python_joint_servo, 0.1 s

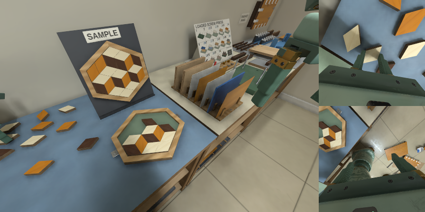R joints 151 59 -94 121 -103 136 -165, 379 -256 280, 0 0 -100, 0 -100 0, 110. L joints 114 74 -106 75 125 -100 4, 518 560 22, -1 1 -100, -47 -88 0, 37. Torso joints 182. Base. Camera 223 -6 419, 73 -5 -68, -7 -100 0
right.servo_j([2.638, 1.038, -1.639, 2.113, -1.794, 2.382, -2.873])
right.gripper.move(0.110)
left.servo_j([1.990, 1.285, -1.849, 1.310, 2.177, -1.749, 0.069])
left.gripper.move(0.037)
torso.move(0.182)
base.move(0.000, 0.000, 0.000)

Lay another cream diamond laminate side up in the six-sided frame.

left.servo_j([1.991, 1.287, -1.848, 1.316, 2.178, -1.752, 0.074])
left.gripper.move(0.027)
